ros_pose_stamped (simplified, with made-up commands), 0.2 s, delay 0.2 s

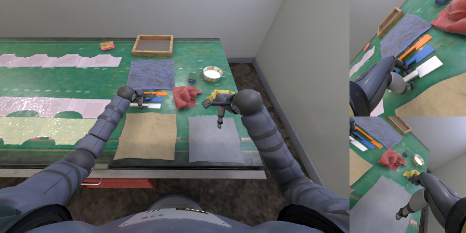R 480 -181 1012, 0 0 -100, 100 0 0, 96, tips 15 -12 123, 21 106 124, 4 106 125, -13 107 122, -28 104 102. L 653 189 865, 0 1 -100, -100 4 0, 25, tips 15 -26 124, 24 -66 126, 7 -67 126, -10 -40 66, -21 -39 59. Base. Head 0 55. Camera 123 0 1504, 57 0 -82, 0 -100 0
right_pose: {position: {x: 0.4803, y: -0.1811, z: 1.0120}, orientation: {x: -0.707, y: -0.707, z: 0.001, w: 0.001}}
right_gripper: {position: 0.0960}
right_thumb: {thumb_x: 0.0150, thumb_y: -0.0121, thumb_z: 0.1231}
right_index: {index_x: 0.0211, index_y: 0.1057, index_z: 0.1242}
right_middle: {middle_x: 0.0040, middle_y: 0.1063, middle_z: 0.1253}
right_ring: {ring_x: -0.0125, ring_y: 0.1067, ring_z: 0.1216}
right_little: {little_x: -0.0281, little_y: 0.1044, little_z: 0.1022}
left_pose: {position: {x: 0.6529, y: 0.1888, z: 0.8653}, orientation: {x: -0.693, y: 0.721, z: 0.001, w: 0.003}}
left_gripper: {position: 0.0254}
left_thumb: {thumb_x: 0.0154, thumb_y: -0.0259, thumb_z: 0.1245}
left_index: {index_x: 0.0238, index_y: -0.0659, index_z: 0.1257}
left_middle: {middle_x: 0.0067, middle_y: -0.0665, middle_z: 0.1258}
left_ring: {ring_x: -0.0100, ring_y: -0.0401, ring_z: 0.0664}
left_little: {little_x: -0.0210, little_y: -0.0390, little_z: 0.0593}
base: {forward: 0.0000, left: 0.0000, turn_left: 0.000}
head: {pan: 0.001, tilt: 0.960}

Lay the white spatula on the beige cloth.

right_pose: {position: {x: 0.4801, y: -0.1811, z: 1.0121}, orientation: {x: -0.707, y: -0.707, z: 0.001, w: 0.001}}
right_thumb: {thumb_x: 0.0149, thumb_y: -0.0120, thumb_z: 0.1231}
right_ring: {ring_x: -0.0126, ring_y: 0.1067, ring_z: 0.1216}
left_pose: {position: {x: 0.6533, y: 0.1886, z: 0.8662}, orientation: {x: -0.693, y: 0.721, z: 0.001, w: 0.003}}
left_gripper: {position: 0.0002}
left_thumb: {thumb_x: 0.0155, thumb_y: -0.0345, thumb_z: 0.1247}
left_index: {index_x: 0.0239, index_y: -0.0553, index_z: 0.1259}
left_middle: {middle_x: 0.0068, middle_y: -0.0566, middle_z: 0.1259}
left_ring: {ring_x: -0.0101, ring_y: -0.0402, ring_z: 0.0661}
left_little: {little_x: -0.0210, little_y: -0.0388, little_z: 0.0599}
